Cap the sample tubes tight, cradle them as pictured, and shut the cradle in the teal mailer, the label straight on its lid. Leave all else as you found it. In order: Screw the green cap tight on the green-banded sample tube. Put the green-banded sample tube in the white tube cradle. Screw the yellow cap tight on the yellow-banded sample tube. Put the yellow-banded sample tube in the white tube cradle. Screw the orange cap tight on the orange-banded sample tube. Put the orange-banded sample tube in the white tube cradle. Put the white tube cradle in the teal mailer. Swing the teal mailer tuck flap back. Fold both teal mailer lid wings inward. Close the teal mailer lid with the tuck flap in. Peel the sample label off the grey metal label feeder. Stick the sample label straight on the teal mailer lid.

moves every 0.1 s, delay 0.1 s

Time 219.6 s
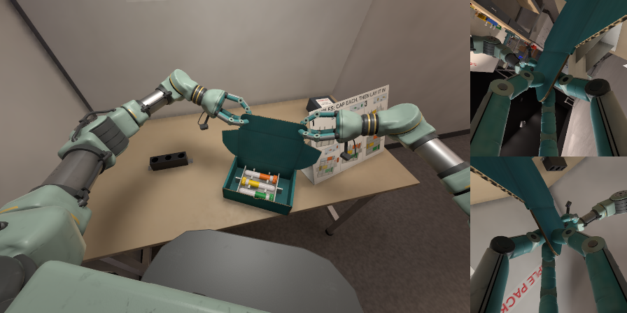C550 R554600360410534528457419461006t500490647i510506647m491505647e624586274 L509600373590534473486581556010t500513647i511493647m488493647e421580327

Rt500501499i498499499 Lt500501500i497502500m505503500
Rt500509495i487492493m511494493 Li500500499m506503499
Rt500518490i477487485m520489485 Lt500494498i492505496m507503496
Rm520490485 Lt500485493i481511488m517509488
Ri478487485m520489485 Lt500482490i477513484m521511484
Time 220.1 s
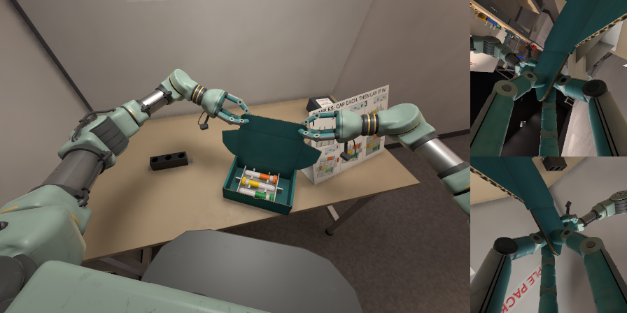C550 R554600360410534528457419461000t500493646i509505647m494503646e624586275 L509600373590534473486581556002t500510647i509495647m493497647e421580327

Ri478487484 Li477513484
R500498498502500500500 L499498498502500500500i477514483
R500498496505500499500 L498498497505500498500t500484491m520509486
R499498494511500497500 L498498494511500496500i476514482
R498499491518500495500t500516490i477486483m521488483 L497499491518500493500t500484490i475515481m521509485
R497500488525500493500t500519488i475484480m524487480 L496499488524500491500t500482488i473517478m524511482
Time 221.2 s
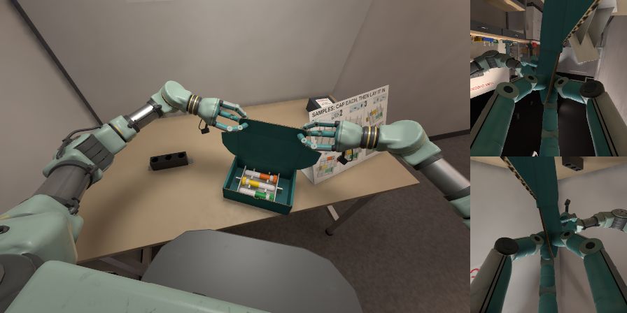C550 R552600355414528542449451429000t500494645i506507646m493502646e627592264 L508601368595528486498549587000t500507645i506494646m493499646e410589320

R497510489531499492500 L496510489531501489500i474520476m528509479
R497512490530499492500 L496512490530501489500t500480487i475521476m529509479
R498513492530499491500 L497513491530501490500
R498515493530499491500 L497515493530501490500
R499515494531499491500 L497515494530501490500i475521476m529509479
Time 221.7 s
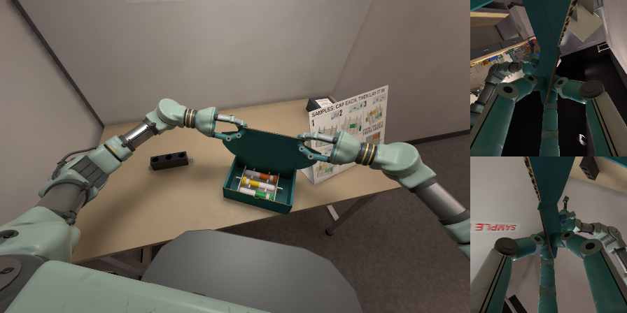C550 R551603351416517551447494415000t500494645i506507646m493502646e626601256 L507603365598517495504506600000t500507645i506494646m493499646e406599312

R499515494531499491500 L497515494530501490500i475521476
R499515495530499491500 L498515494530501490500i474521476m528509480
R499515496530499491500 L498515495530502490500
R500515497530499491500i475481478 L498515497530502491500
R500515499530499491500 L499515498530502491500
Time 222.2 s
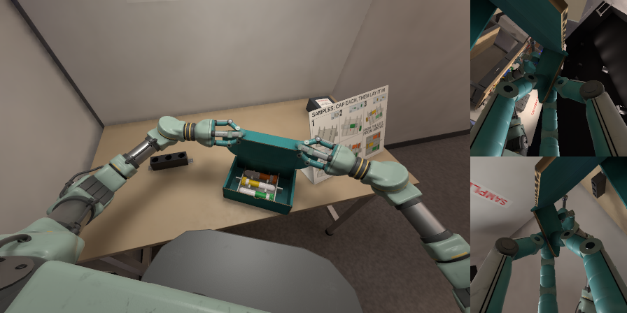C550 R550608349416504554451539422000t500494645i507506646m494502646e620613250 L506608362600504498503461592000t500507645i507495646m494498646e408610305

R500515500530498491500 L499515499530502491500t500479486i474521476m527508481
R501515501530498490500 L499515500530502491500
R501514502529498490500 L500514502529502491500
R501513503528499491500 L500513503527501491500
R501510502523499493500 L500511502523501493500
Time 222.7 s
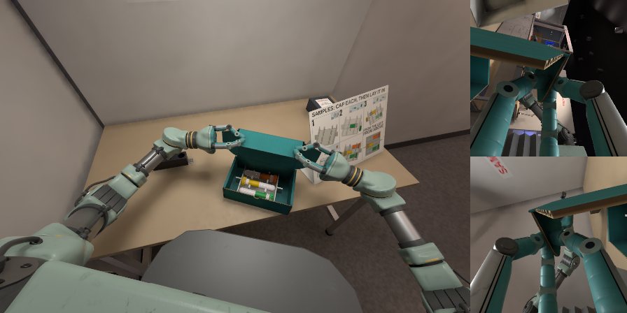C550 R550614349414492551461575447000t500494645i507506646m494502646e610623249 L506614362600492494498425566000t500507645i507495647m494498646e415616303

R501508502517499495500t500521486i475481479 L500508502517501495500
R501505501510499497500 L499505501511501497500
R501502500505500498500 L499503500t500478485i473521475m526507482
hold
hold
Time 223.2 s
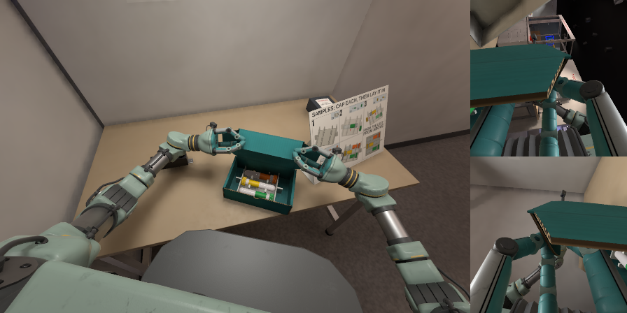C550 R551617349413486548467588466000t500494646i508505646m494502646e605625251 L506616363599486491492411546000t500507645i508496647m494498646e420617304

hold
Rt500511493i486490491m514492490 Lt500488493i485512489m514504492
Rt500499500i499500500m501500500 Lt500501500i499500500m501500500
Rt500499500i501501500m499501500 Lt500501500i501499500m499499500
R500500500t500498500i502501500m498502500 Lt500502500i502499500m498498500
Rt500498499i502502499m497502499 Lt500502499i502498499m497497499
Rt500493499i506504499m493505499 Lt500507499i506496499m493494499
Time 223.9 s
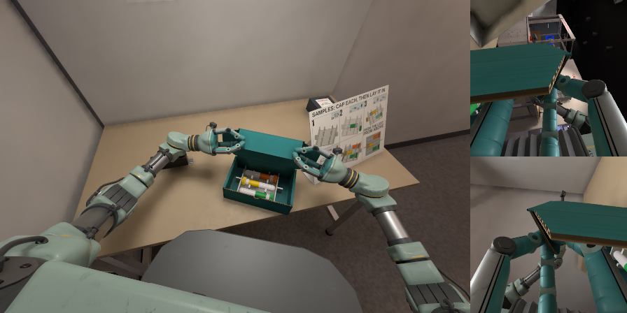C550 R551617349413486548468589467004t500491646i510506647m492503647e605625250 L506617363599486491492411545004t500510647i510494647m492498646e420617304

Rt500483500i512507500m485511500 Lt500516500i512493500m485489500
Rt500482500i510505500m484512500 Lt500518500m484488500
Rt500488500m486511500 Lt500509500i507496500m486489500
Rt500498500m492508500 Lt500501500m492491500
R501498497499500500500t500503501m496506500 L498498499499500501500t500497501
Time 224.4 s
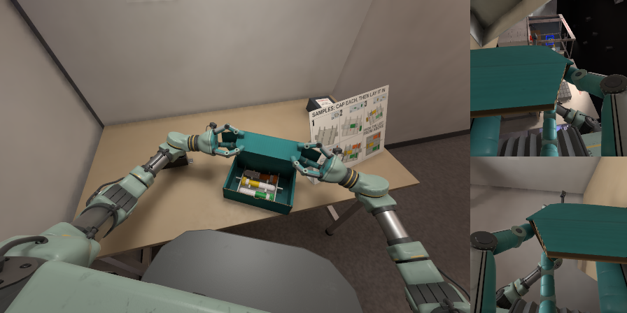C550 R551617349413486548468588466040t500471646i521512646m473514645e605625250 L506617363599486491492412546040t500528646i522487647m473486645e420617303

R505498495498500501500m500504501 L494498499498500501500t500499500i497502499
R511498491495500501500t500501500i497498499m499502500 L486498499495500502500t500490496i485509493m514507496
R520497486491500502500t500511495i486492493m515492495 L476498499492500504500t500482491i475515486m526515489
R526494484487500497500t500519491i475485486m526484489 L468494501492499510500t500480490i475514484m529516486
R530489485485500488500t500520490i476486484m528483486 L465490505495500519500t500487494i485508491m520510490
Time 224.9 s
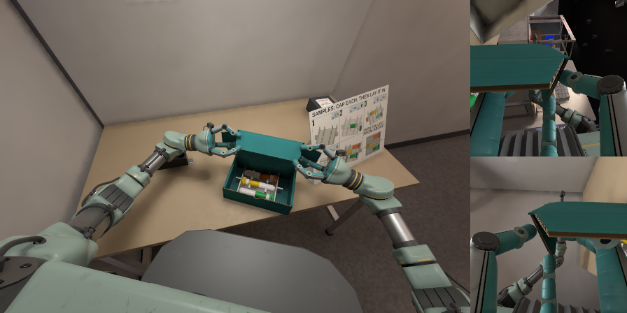C550 R554617347413488549467586462033t500477645i517510645m474516645e608624248 L502617363599488491494414550017t500518643i509495640m480490643e417616303

R530482489484497475500t500490505i514508507m495502505 L467482509501502530500t500514507i521488510m488492508
R531475494483495462500t500485507i520511510 L471475513507505541500i520488511m487491509
R530475499483493454500e547420533 L476475516511507547500
R528479506483492451500e526429547 L482478520513508549500t500503501i508495503
R522487513482491452500e506438561 L490486522513509549500
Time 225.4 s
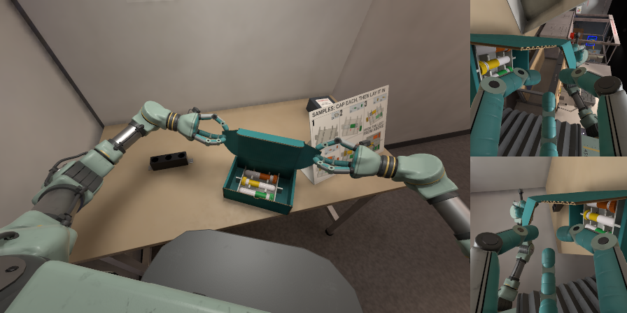C550 R567611343415532543501581442030t500476646i519511646m480511646e629601249 L489611367594532488534419548030t500524646i519489646m480488646e402596311

R516494522482490453500m499501500 L499493526512510549500
R511499526482490456500 L505499527510511546500
R508500523486491464500 L507501523508509538500t500501500
R505499516490494475500 L506501516506506527500
R502499507495497486500
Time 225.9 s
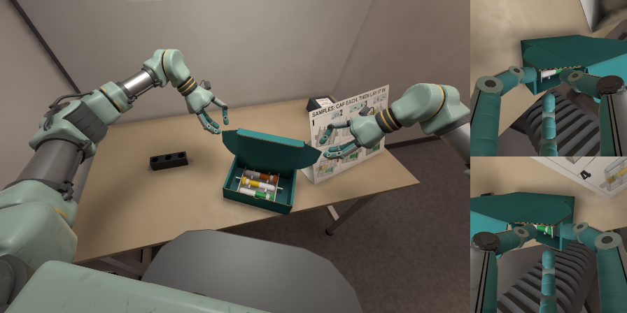C550 R575611351451585517554545429034t500475646i522512646m478513646e627575275 L487611377551585487584454528034t500524646i522487647m478487647e415568328

L501498501502502506500
hold
hold
L500499499500500500500
hold
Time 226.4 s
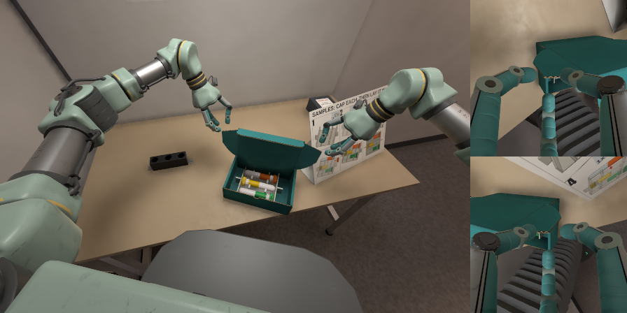C550 R576611353461591512561535429034t500475646i522512646m478513646e624570281 L487611380539591488590465524034t500525646i522487647m478487647e421563331

hold
R499499499
hold
hold
R497502499 L501502498
R496506500 L502506497
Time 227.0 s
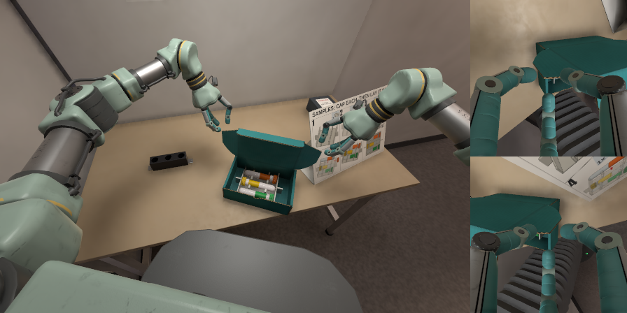C550 R575611353461591512561535429034t500475646i522512646m478513646e624571281 L487611380539591488590465524034t500525646i522487647m478487647e421563331

R492513501500499500500 L505514495
R490519502 L507520494
R488524502 L509525494500499500500
R488525502 L510525494
R490520501 L508520494
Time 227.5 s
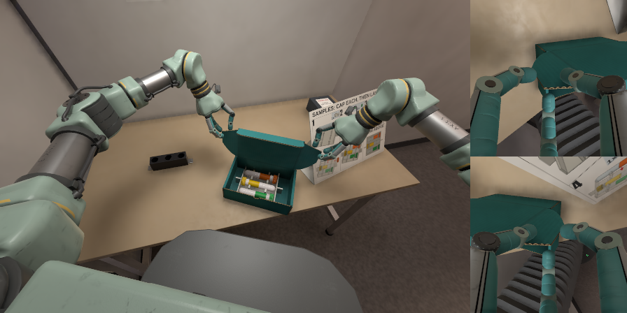C550 R572619354461591512561535429034t500475646i522512646m478513646e622574282 L490619378539591488590465525034t500525646i522487647m478487647e422567330

R493514500 L505513495
R496507499 L502506497
L501502498
hold
hold
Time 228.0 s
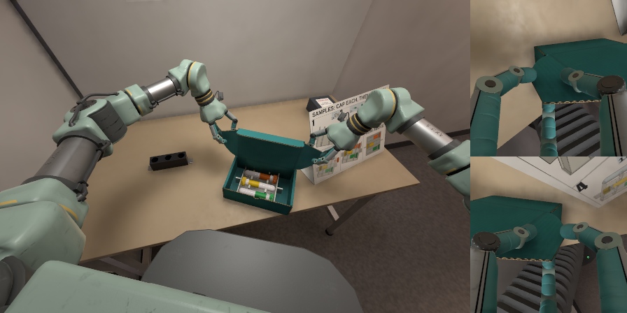C550 R570624354461591512561535429034t500475646i522512646m478513646e620578282 L492624377539591488590465525034t500525646i522487647m478487647e423571330

hold
Rt500505500i496498500m504497500 Lt500496500i495503500m504503500
hold
Rt500505500i496498500m504497500 Lt500496500i495503500m505503500
Rt500505500i496498500m504498500 Lt500496501i495503500m505503500
Rt500504500i496498500m504498500 Lt500496501i495503500m505503500
Rt500505500i496498500m504498500 Lt500495500i495503500m505503500
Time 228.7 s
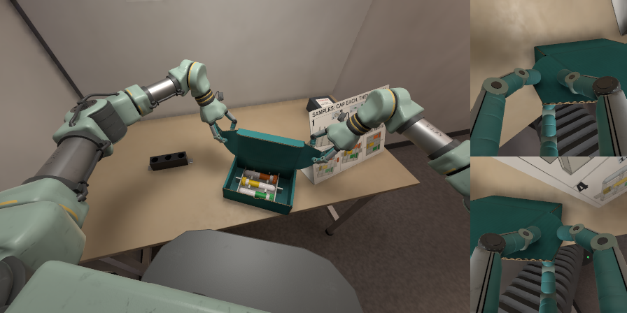C550 R570624354461591512561535429022t500482646i517510646m483509647e620578282 L492624377539591488590465525021t500519647i516491647m484491647e423571330

Rt500505500i496498500m504498500 Lt500494500i495503500m505503500
Rt500505500i496498500m504498500 Lt500494500i495503500m505503500
Rt500505500i496498500m505497500 Lt500494500i495503500m505503500
Rt500505500i496498500m505497500 Lt500494499i494503499m505503499
Rt500505500i496498500m505497500 Lt500494499i498501499m501501499
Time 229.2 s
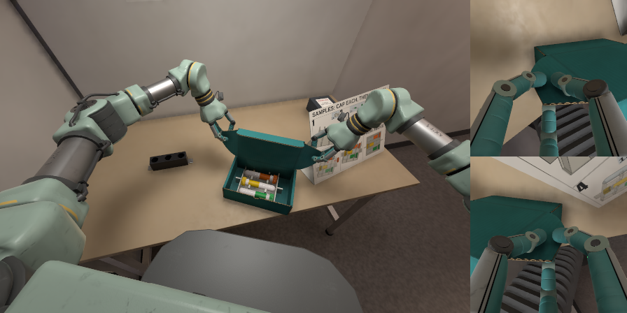C550 R570624354461591512561535429009t500489646i512507647m489507647e620578282 L492624377539591488590465525007t500512647i510494648m490494647e423571330

Rt500499500i496497500m500500499 Lt500494499
Rt500499500i495497500m500500499 Lt500490494i486508491m515508491
Ri495497500 Lt500482488i475514482m526515481
Rt500506497i494497496m508495496 Lt500476482i469518472m534520471
Rt500516491i483491486m520489487 Li470517473m532519472
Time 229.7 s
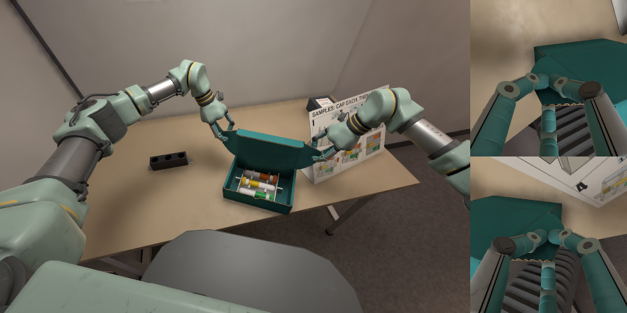C550 R570624354461591512561535429005t500490647i507503648m489506647e620578282 L492624377539591488590465525000t500507646i506497646m491495647e423571330

Rt500524485i473485476m530483477 Li471516474
Rt500524483i471484473m531482473
R500498498500501500500t500523484i472484474 L499498498500499500500
R499498497499504500500m530483474 L499498497499496500500
R499498495498508501500 L498499495498491500500
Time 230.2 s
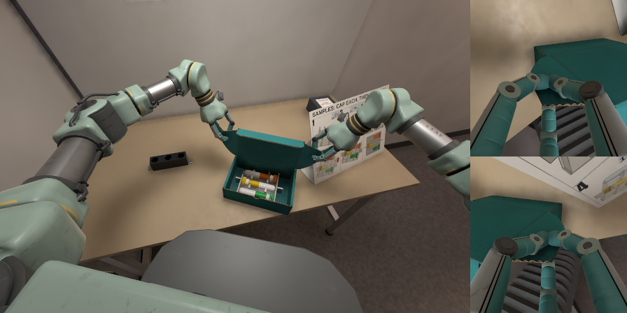C550 R569624354461591512561535429000t500494645i505502645m492505646e620578282 L492624377539591488590465526000t500506646i505498645m492495646e423571330

R498498492496514502500 L497499492496485501500t500477484
R496498490495520502500 L497499489495480501500e490511494
R495498488495524503500 L497499487494477501500
R493498488495526504500 L498499485493475500500
R492498488495526505500 L500499485493474499500
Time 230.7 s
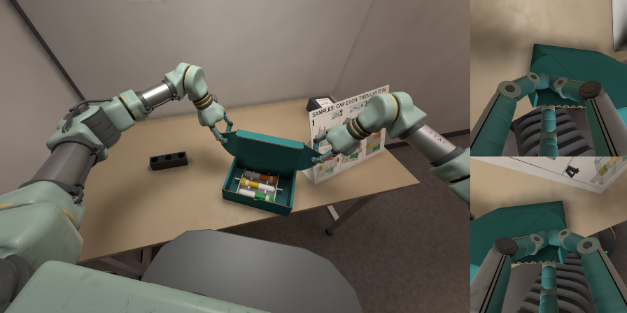C550 R568624351462591517537532412000t500494645i506502645m493506646e623581278 L491624373540591493579469553000t500506646i506499645m493495646e417574327

R491498489495526505500m529481475 L502498485493474498500
R490498490495526505500e498516493 L503499485493474498500
R488499491495526506500 L505498486493474497500m529520473
R486499492496526507500m527480475 L507499485493474496500
R485499492497526507500 L509499485494474495500
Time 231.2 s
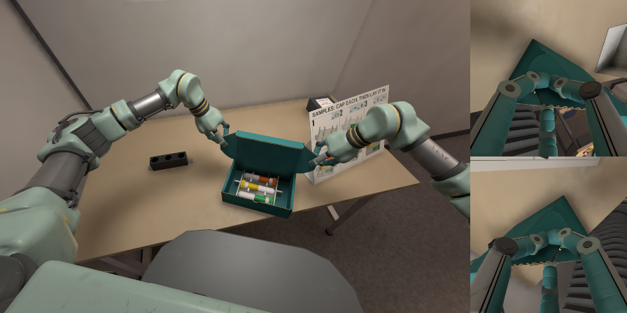C550 R566624347464590525498526403000t500494645i507501645m494506645e623587274 L491624369544590501551474582000t500506645i507499645m494494646e411580323

R484499493498526507500 L510499485494474495500
R484499494498526507500 L510500486494474495500
R484500496499526508500 L512500487494475494500
R484500497500526508500 L512501488495475494500
R484501498500525508500m529481474 L513501489496475493500
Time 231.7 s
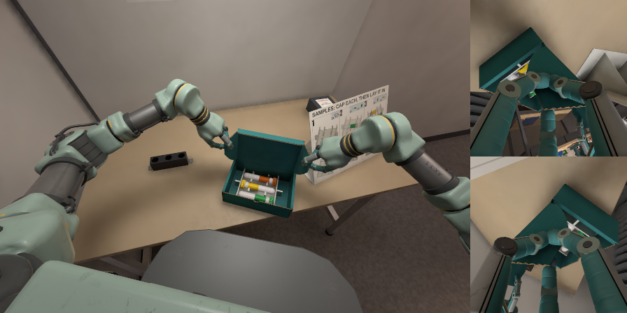C550 R561624345467587535462522410000t500494645i507501645m493506646e622592272 L494624365547587511518478596000t500507646i506499645m493494647e409585321

R484501499501525508500 L514501490496474493500m531519472e505523492
R484501500501525508500 L515501490497474492500
R484501500502525508500i471486475 L515501491497475492500
R485501501502524507500m530481473e489512505 L515501492498477493500
R486500502503520506500e492505506 L513500494498481494500m532520471
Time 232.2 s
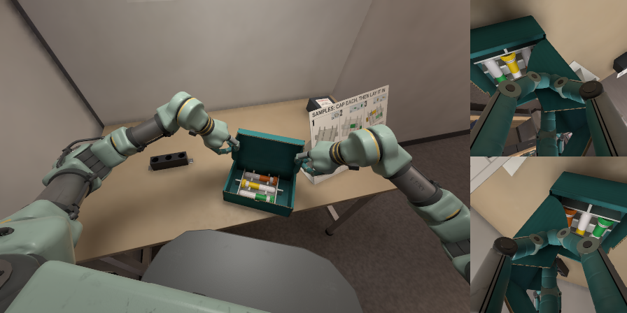C550 R556624346474584548429517432000t500494645i507501645m491506647e619599271 L498624362548584526478483596000t500507646i507500645m492494647e409593317

R489500501502514505500m531480472e497498506 L511500495499486495500
R492500501502508503500e499497504 L509500496500492496500
R495500501501503502500
Rm532481472
hold
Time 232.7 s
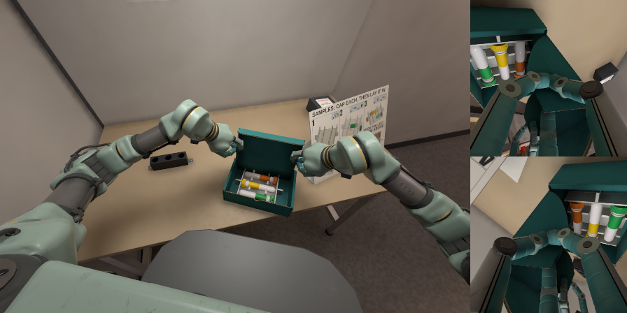C550 R554624346480582554417515447000t500494645i507501645m491507647e617599273 L501624362546582535460485590000t500507646i507500645m491494648e411597316

hold
Rt500519487i474488478m528482475 Lt500487493i483508489m518512488
Rt500505495i489497491m513491488 Lt500499500i499500500m501500500
Rt500487501i508508500m495502497 Lt500502500i501499500m499499500
Rt500481502i515512502m488506499 Lt500503500i503499500m499499499
R498498499i516513504m486507501 Lt500503499i503499499m498498499
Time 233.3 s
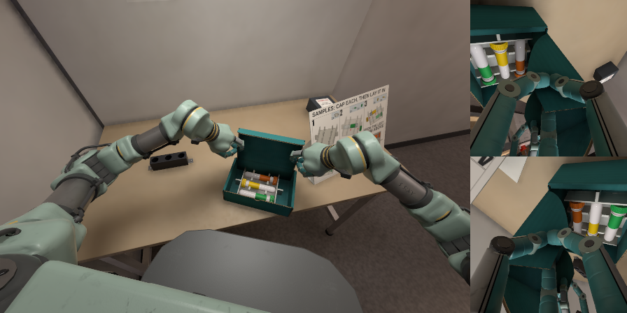C550 R553624346479582554417515446004t500491644i508501643m490507646e617599273 L501624361547581534460485590004t500509647i508498646m489493649e411597316

Ri514512503 Lt500507500i507496500m494496499
Ri509509501m496502501 Lt500517500i514489501m488494499
Lt500518500i515487501m490495499
Ri501504500 Lt500510500i513487500m494497499
Ri498502500 Lt500501500i508490500
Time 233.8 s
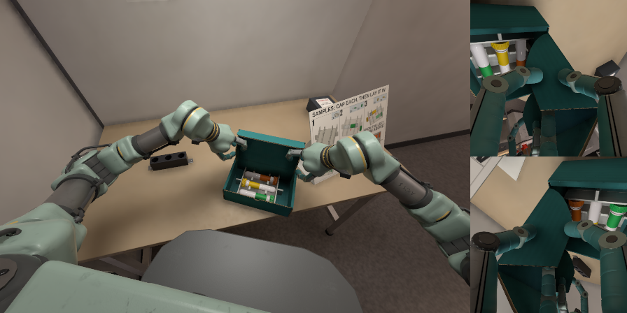C550 R553624346479581554417515445040t500474646i528515647m477513647e617599273 L502624361548581534461485591031t500525646i521492646m480488647e412597316

R500497498i497501500 L499497498i504492500
R501494496500499500500i496500500e504494501 L497494497500501500500t500498500
R503488492i495499500e509486501 L493488495i498497501
R505481487500498499500i495499500e514479500 L488481493500502501500i496500501
R508475484499497499500i495498499 L484475491500503501500t500492497i493506497m510506496
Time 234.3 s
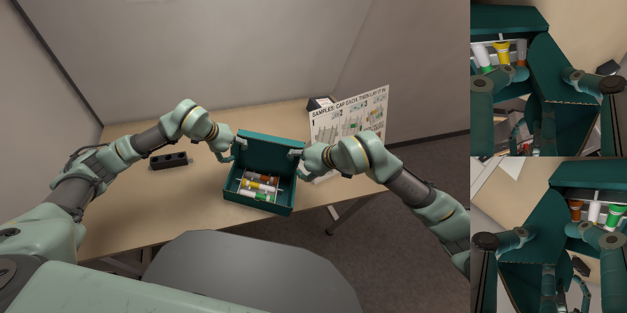C550 R553622345478581554418515445039t500474646i526516647m477513647e620595273 L500622360548581533462485591042t500527646i528481646m478487646e410595316

R510471482499495499500i495498499 L482471490499505502500t500482492i481514490m522513488
R514468483495489498500t500501500i498498500 L479468494497511505500t500475487i472519483m530518480
R521462485489480496500i500498500 L475461500493520509500t500484492i481512490m519511488
R525459495483471496500i501499500 L477459509489529512500t500515508i512494509m481489511
R521461509481464497500 L487461518485536513500t500516508m480489511
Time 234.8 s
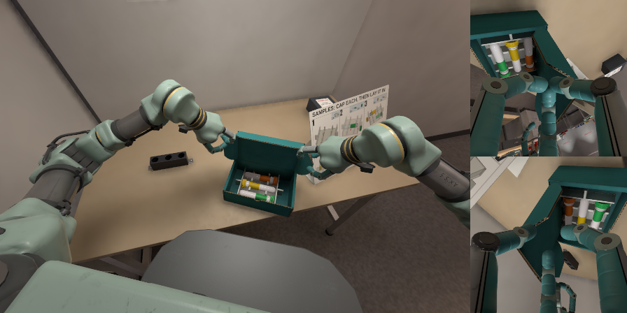C550 R558611339475585547426514435035t500474647i521513647m477513647e626586272 L493611358547585525474486595000t500509639i508495637m498498636e405586318

R512469522481463500500 L502469524485537511500
R502479531484466502500 L516478528486534508500t500504500
R496486535486470503500m501500500 L524486528488530505500
R493490534489475503500 L525491525489525504500m499499500
R493492529491479503500 L521492520491521503500
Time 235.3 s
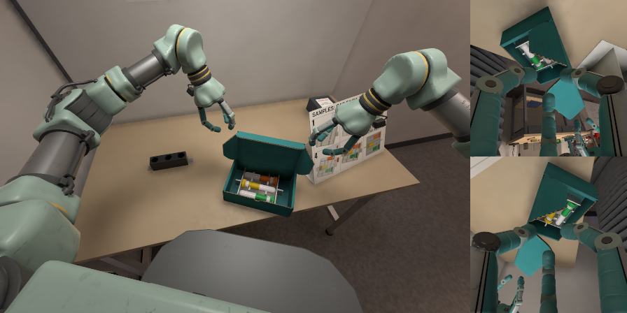C550 R563600346462592507467493406035t500475647i522513647m477513647e621567285 L493600366536592485524507597033t500524646i522488647m478488647e420563330

R495494521495485502500 L515494514494515501500t500501501
L508495507
R499497503500497500500
R499498499500499500500
hold
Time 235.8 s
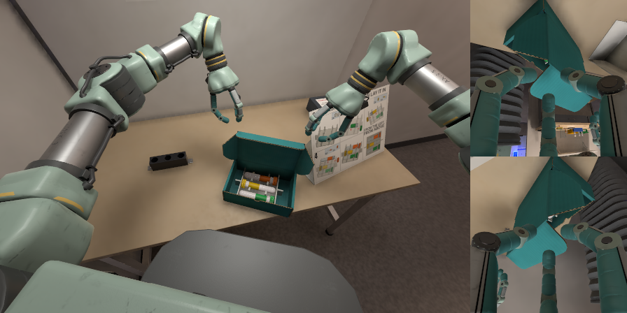C550 R561598354459591491487484402035t500475647i522513647m478513647e611559295 L499598372530590469543516589034t500525647i522487647m478487647e438553334

hold
hold
hold
R499500498t500497500i503501500m497501500 L500500497t500503500i503498500m497499500
R498501497t500488500i510506500m490505500 L500501495t500512500i510494500m490494500
R497504495t500486500i512507500m488507500 L500504492t500514500i512493500m488493500
